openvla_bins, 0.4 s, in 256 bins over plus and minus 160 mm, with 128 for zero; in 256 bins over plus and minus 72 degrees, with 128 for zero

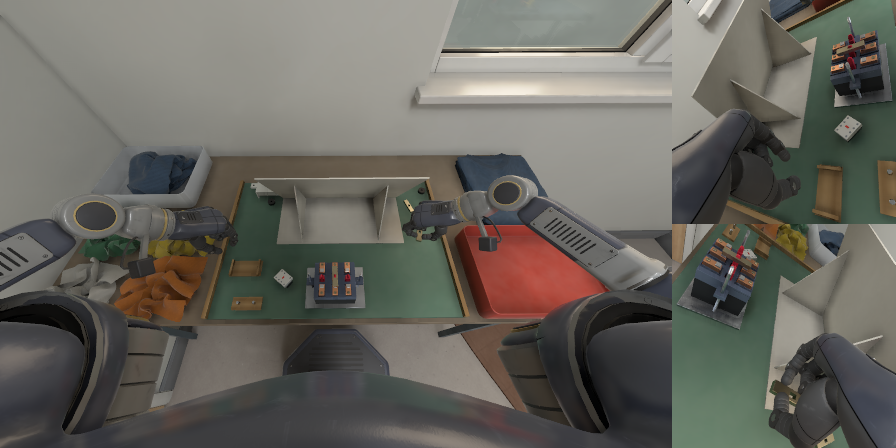R 225 35 615, 0 52 85, -96 -24 15, 2, tips 18 33 107, 19 58 108, 7 44 64, -10 41 57, -21 40 52. L -266 53 538, 0 53 85, -82 49 -30, 9, tips 15 -29 125, 15 -64 126, 6 -43 74, -10 -41 66, -21 -39 60. Base. Head 0 58. Camera 1472, 0 -53 -85

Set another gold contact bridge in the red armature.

62 165 89 128 121 116 0 128 128 128 128 128 128 128 128 128 127 129 127 128 128 128 128 128 128 128 128 128 24 128 128 128 128 128 128 128 128 128 128 128 128 128 128 128 128 128 128 128 128
